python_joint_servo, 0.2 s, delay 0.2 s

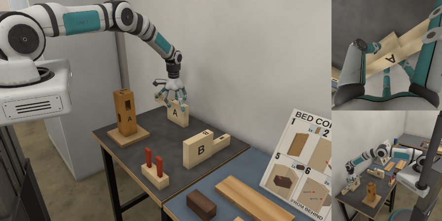R joints -35 81 47 0 52 16, 637 400 906, 0 0 -100, 95 31 0, 54, tips 0 -35 147, 113 -37 129, 20 28 147, -21 29 147, -113 -37 129. Torso joints 889. Base. Camera 220 -682 1434, 29 85 -44, 94 -34 -4
arm.servo_j([-0.605, 1.406, 0.822, -0.001, 0.911, 0.287])
arm.gripper.move(0.054)
arm.move_thumb(0.000, -0.035, 0.147)
arm.move_index(0.113, -0.037, 0.129)
arm.move_middle(0.020, 0.028, 0.147)
arm.move_ring(-0.021, 0.029, 0.147)
arm.move_little(-0.113, -0.037, 0.129)
torso.move(0.889)
base.move(0.000, 0.000, 0.000)

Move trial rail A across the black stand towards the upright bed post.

arm.servo_j([-0.605, 1.433, 0.799, -0.001, 0.904, 0.287])
arm.gripper.move(0.039)
arm.move_thumb(0.000, -0.027, 0.147)
arm.move_index(0.113, -0.037, 0.130)
arm.move_middle(0.015, 0.020, 0.147)
arm.move_ring(-0.017, 0.023, 0.147)
arm.move_little(-0.113, -0.037, 0.130)
